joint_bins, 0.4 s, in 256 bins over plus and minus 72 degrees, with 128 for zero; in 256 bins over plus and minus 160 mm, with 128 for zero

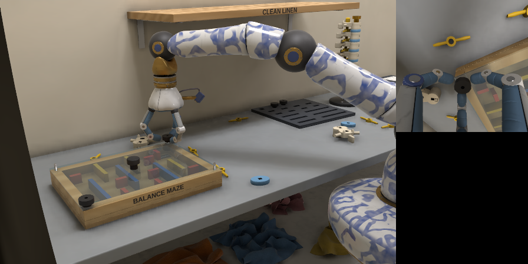R joints -46 52 -9 43 8 85 -86, 509 420 51, 0 1 -100, -58 81 1, 34, tips 0 -25 132, 22 13 132, -22 12 132. Torso joints 374. Base. Camera -462 912 433, 81 -49 -32, -53 -85 -3

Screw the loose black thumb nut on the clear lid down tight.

132 127 140 129 119 128 44 45 128 132 128 125 127 128 131 126 128 128 128 128 128
